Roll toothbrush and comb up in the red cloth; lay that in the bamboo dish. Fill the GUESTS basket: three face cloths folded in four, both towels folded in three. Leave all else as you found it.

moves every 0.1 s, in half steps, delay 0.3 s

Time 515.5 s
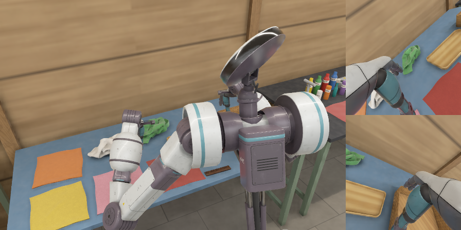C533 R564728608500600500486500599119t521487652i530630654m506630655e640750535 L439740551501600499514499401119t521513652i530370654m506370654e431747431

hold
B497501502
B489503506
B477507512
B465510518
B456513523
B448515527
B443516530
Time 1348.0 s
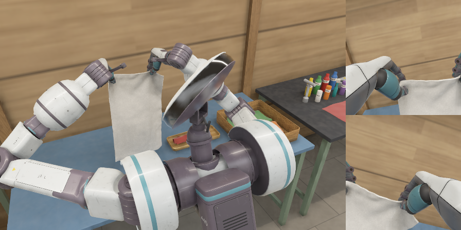C533 R463637557456584533479455587000t519549653i531561654m506563654e569689536 L418638538512582556550544425002t522454653i530428655m505437655e351656412

Li500506500
Li500506500
Lt500495498i500504498m501502499
Lt501481494i499512495m501507497
Lt503468488i499518491m501511495
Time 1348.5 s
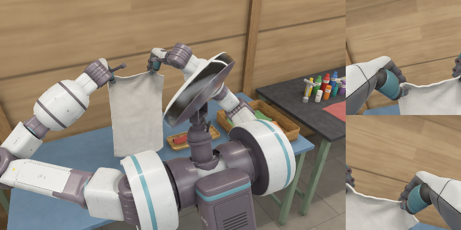C533 R463637557456584533479455587000t519549653i531561654m506563654e569689536 L418638538512582556550544425000t522456654i530434656m505437655e351656412

Lt504462484i499521489m501512494
Lt504462484
Lt504462484
hold
hold
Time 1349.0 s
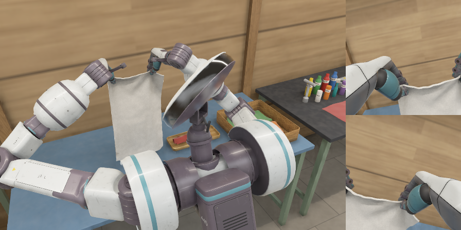C533 R463637557456584533479455587000t519549653i531561654m506563654e569689536 L418638538512582556550544425000t522455654i530437655m506441654e351656412

hold
hold
hold
hold
hold
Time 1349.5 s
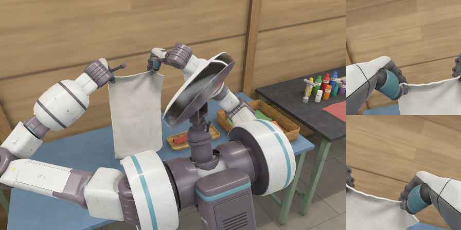C533 R463637557456584533479455587000t519549653i531561654m506563654e569689536 L418638538512582556550544425000t522453653i530435655m507440654e351656412

hold
hold
hold
hold
hold
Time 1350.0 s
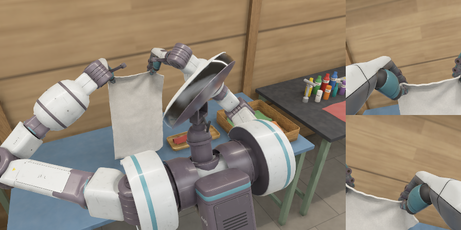C533 R463637557456584533479455587000t519549653i531561654m506563654e569689536 L418638538512582556550544425000t522453653i530435655m507440654e351656412

hold
hold
hold
hold
hold
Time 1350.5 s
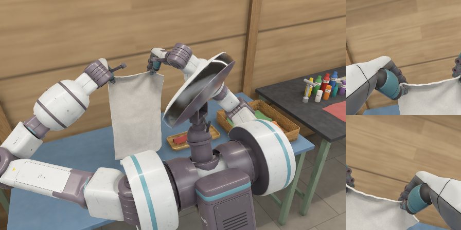C533 R463637557456584533479455587000t519549653i531561654m506563654e569689536 L418638538512582556550544425000t522453653i530435655m507440654e351656412

hold
hold
hold
hold
hold
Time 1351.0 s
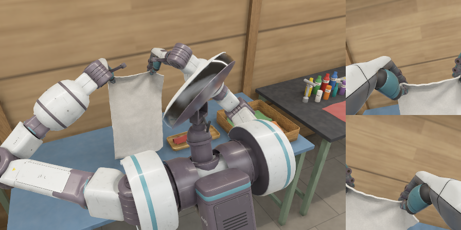C533 R463637557456584533479455587000t519549653i531561654m506563654e569689536 L418638538512582556550544425000t522453653i530435655m507440654e351656412

hold
hold
hold
hold
hold
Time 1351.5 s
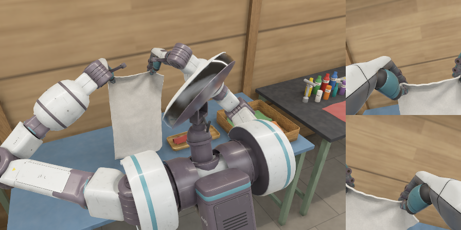C533 R463637557456584533479455587000t519549653i531561654m506563654e569689536 L418638538512582556550544425000t522453653i530435655m507440654e351656412

hold
hold
hold
hold
hold
hold
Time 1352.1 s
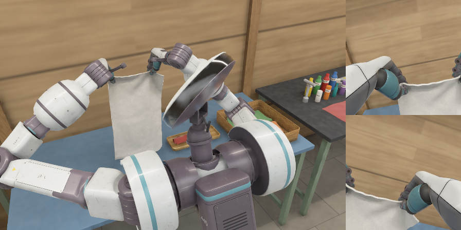C533 R463637557456584533479455587000t519549653i531561654m506563654e569689536 L418638538512582556550544425000t522453653i530435655m507440654e351656412

hold
R501488506499496498500 L500490504
R502476514498490496500 L500480511498504501500
R504466518498486496500 L501472517496508500500
R505462522498482496500 L501468522496508500500
R505456526498480495500 L501464522498508501500
R505454526498480495500 L501462522498510501500
R504454524498480495500 L499460522496510500500e506478519
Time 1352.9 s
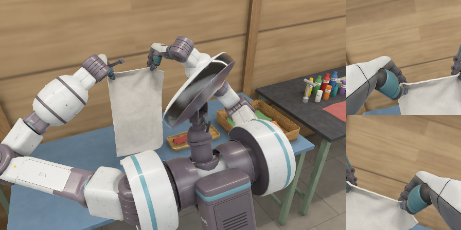C533 R463632560456585528471457585000t518549653i531561654m506563654e569686536 L418634541515583554548542423000t522453653i530435655m507440654e351654414

R504454524499480494500 L499462522496510500500e510472522
R504458524500480496500 L498464521496508502500
R505462522498482496500 L499468518498508501500
R505470517498486496500 L499476513497506499500
R503478512499492498500 L497482508499504498500
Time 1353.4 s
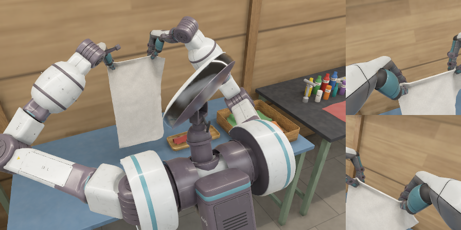C533 R464620566457589518452461579000t518549653i531561654m506563654e568676538 L418624547519585549540539417000t522453653i530435655m507440654e354649421

R501490506500496500500 L497490503500502500500
R501496502
hold
hold
hold
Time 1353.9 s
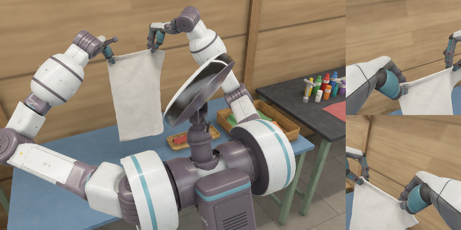C533 R464614569458590513445463574000t518549653i531561654m506563654e566671539 L419619549521586547536537415000t522453653i530434655m507440654e355646425

hold
B500498500
B500496500
B500494500
B500492500
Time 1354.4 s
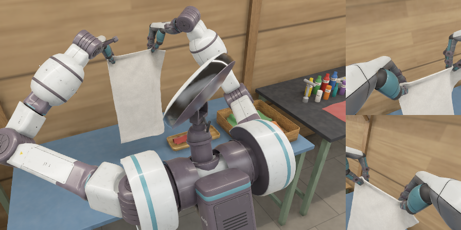C533 R464614569457589513445463574000t518549653i531561654m506563654e566671539 L419619549521586547536538415000t522453653i530434655m507440654e356646425

B499490500
B499488500
B500486500
B500485500
B499483500
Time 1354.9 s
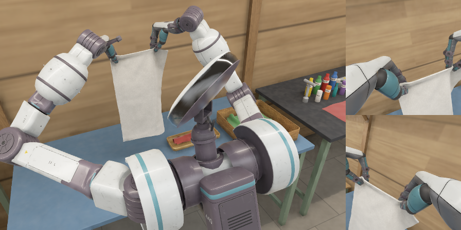C533 R468614571457590513445463574000t518549653i531561654m506563654e570671541 L423619551521586547536538415000t522453653i530434655m507440654e359646426

B499481500
R504500500 B499479501
B499477500
B499476500
L498502501 B499474500
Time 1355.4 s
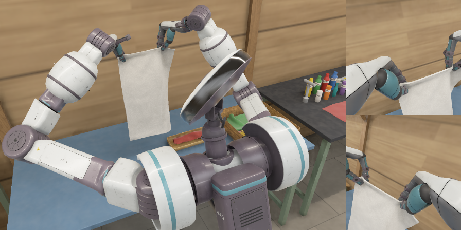C533 R477614574457590513445463574000t518549653i531561654m506563654e578671544 L431619554521586547536538415000t522453653i530434655m507440654e367646429

B499473500
B499471500
B499470500
B499469501
B499467501
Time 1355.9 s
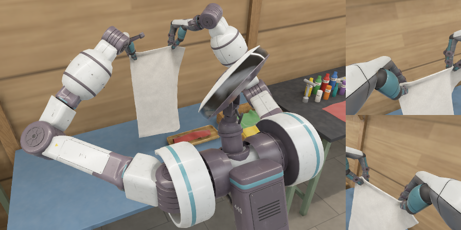C533 R490614579457590513445463574000t518549653i531561654m506563654e591671548 L445619559521586547536538415000t522453653i530434655m507440654e380646434

B499466500
B499465500
B499464500
B498463500
B498463500
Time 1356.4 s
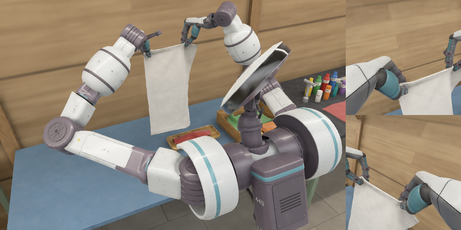C533 R507614585457590513444463574000t518549653i531561654m506563654e607671555 L461619565521586547537538415000t522453653i530434655m507440654e396646440

B499462500
B499461501
B499461501
B498461500
B498460500
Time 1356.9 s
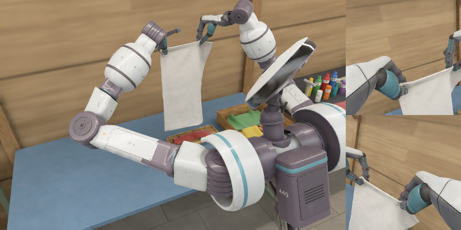C533 R526614592457589513444462574000t518549653i531561654m506563654e626671562 L480619572521586547537538415000t522453653i530434655m507440654e415646447

B499459500
B499459500
B498460500
B498460500
B499460501
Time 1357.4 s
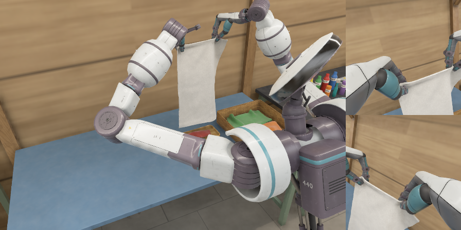C533 R546614600457589513444462574000t518549653i531561654m506563654e646671570 L501619580521586547537538415000t522453653i530434655m507440654e436646455

B499460501
B498461500
B498461500
B499461500
B499462500
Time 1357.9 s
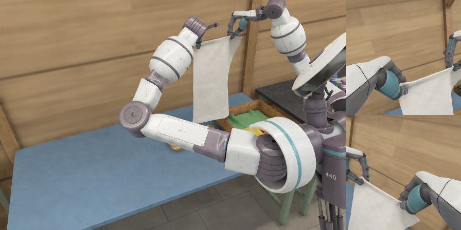C533 R567614608457589513444463574000t518549653i531561654m506563654e667671578 L521619588521586547537538415000t522453653i530434655m507440654e456646462

B499463500
B499464500
B499465501
B498466501
B498467500
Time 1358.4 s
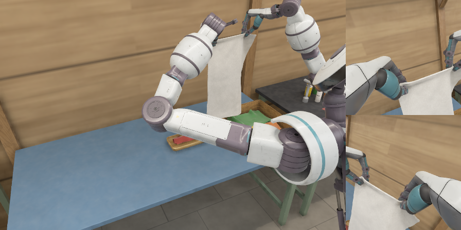C533 R586614615457589513444463574000t518549653i531561654m506563654e686671585 L541619595521586547537538415000t522453653i530434655m507440654e476646470

B499468500
B499470500
B499471500
B499472500
B499474500
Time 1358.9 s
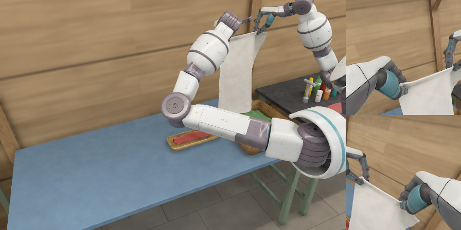C533 R603614621457589513444462574000t518549653i531561654m506563654e704671592 L558619601521586547537538415000t522453653i530434655m507440654e494646476

B499476500
B499477500
B499478501
B499480500
B500482500
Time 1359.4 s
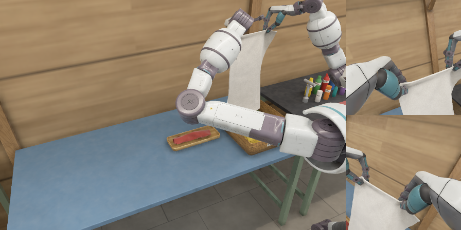C533 R617614627457589513444462574000t518549653i531561654m506563654e717671597 L571619607521586547537538415000t522453653i530434655m507440654e507646481

B500484500
B500486500
B499488500
B499490500
B500492500
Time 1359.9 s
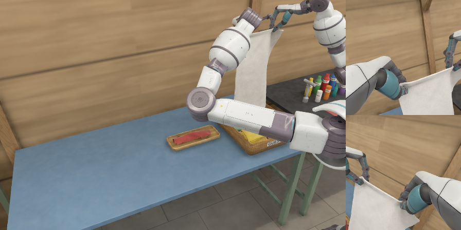C533 R626614630457589513444462574000t518549653i531561654m506563654e727671601 L581619611521586547537538415000t522453653i530434655m507440654e517646485

B500494500
B500495500
hold
hold
hold
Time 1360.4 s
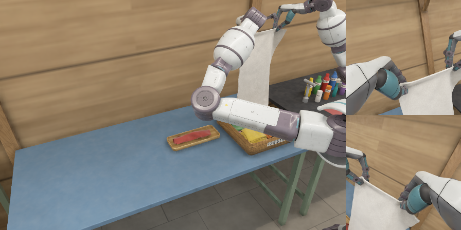C533 R631614632457589513444462574000t518549653i531561654m506563654e732671603 L585619612521586547537538415000t522453653i530434655m507440654e522646487

hold
hold
hold
hold
R500500500 L500500500
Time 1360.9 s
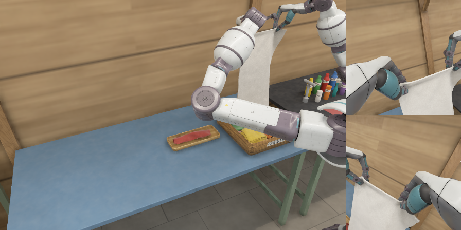C533 R630614632457589513444463574000t518549653i531561654m506563654e733671603 L585619612521586547537538415000t522453653i530434655m507440654e523646487

hold
hold
hold
hold
hold
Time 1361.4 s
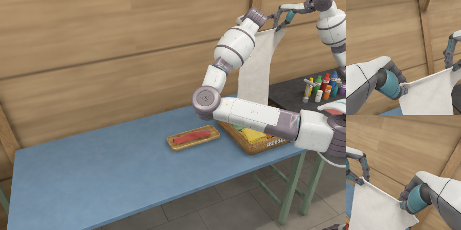C533 R631614632457589513444463574000t518549653i531561654m506563654e733671603 L585619612521586547537538415000t522453653i530434655m507440654e523646487

hold
hold
hold
hold
hold
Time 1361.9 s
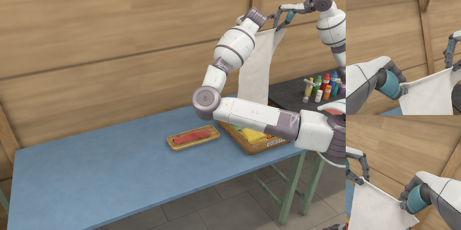C533 R631614632457589513444463574000t518549653i531561654m506563654e733671603 L585619612521586547537538415000t522453653i530434655m507440654e523646487

hold
hold
hold
hold
hold
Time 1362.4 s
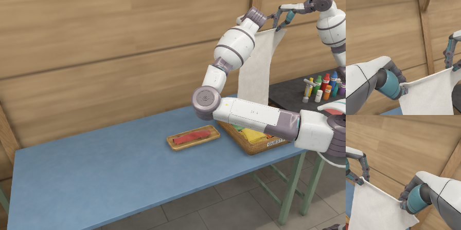C533 R630614632457590513444463574000t518549653i531561654m506563654e733671603 L585619612521586547537538415000t522453653i530434655m507440654e523646487

hold
hold
hold
hold
hold
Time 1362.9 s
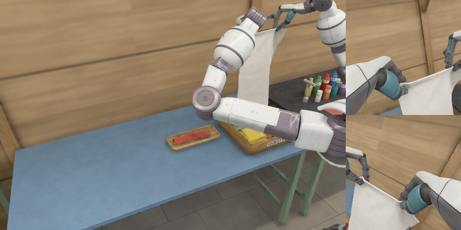C533 R630614632457589513444463574000t518549653i531561654m506563654e733671603 L585619612521586547537538415000t522453653i530434655m507440654e523646487

hold
R500504500501502497500 L498504501
R500508500504504494500 L498508501
R500512500507504490500 L498514501
R500514500508506488500 L498516501
R498514501508506488500 L499516503497500499500
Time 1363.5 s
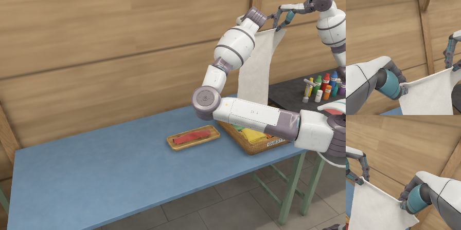C533 R630614632458590513444463574000t518549653i531561654m506563654e732670603 L585619612521586547537538415000t522453653i530434655m507440654e523646487

R498514501508506488500 L501514502
R500516500507508486500 L501516502
R500516500507508486500 L499516503498502501500
R497516499508506488500 L499516503
R497516499510506487500 L499516503499500498500
